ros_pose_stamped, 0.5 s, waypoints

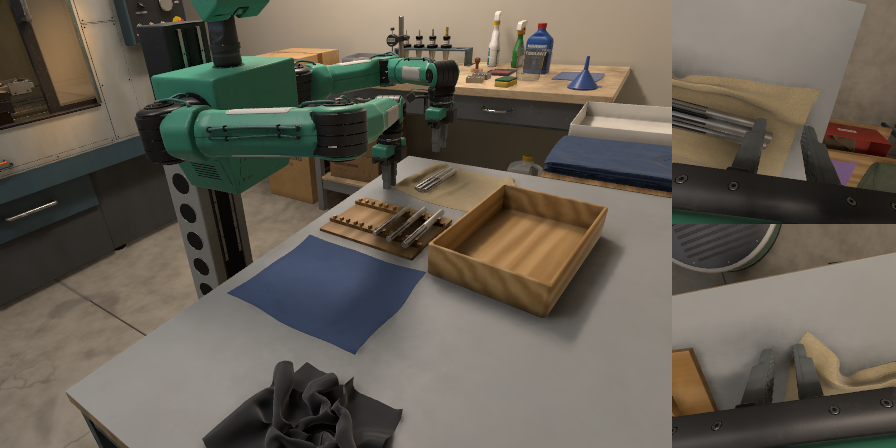R 416 181 18, 1 -1 -100, 11 99 -1, 20. L 497 375 74, 1 0 -100, 11 99 0, 36. Base. Camera 858 -877 514, -45 76 -48, 87 48 -6
right_pose: {position: {x: 0.4159, y: 0.1810, z: 0.0179}, orientation: {x: 0.056, y: 0.998, z: -0.005, w: 0.003}}
right_gripper: {position: 0.0204}
left_pose: {position: {x: 0.4966, y: 0.3754, z: 0.0745}, orientation: {x: 0.056, y: 0.998, z: 0.000, w: 0.005}}
left_gripper: {position: 0.0363}
base: {forward: 0.0000, left: 0.0000, turn_left: 0.000}

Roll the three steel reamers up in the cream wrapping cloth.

right_pose: {position: {x: 0.4105, y: 0.1852, z: 0.0385}, orientation: {x: 0.056, y: 0.998, z: -0.006, w: 0.003}}
right_gripper: {position: 0.0379}
base: {forward: -0.0001, left: 0.0002, turn_left: 0.000}
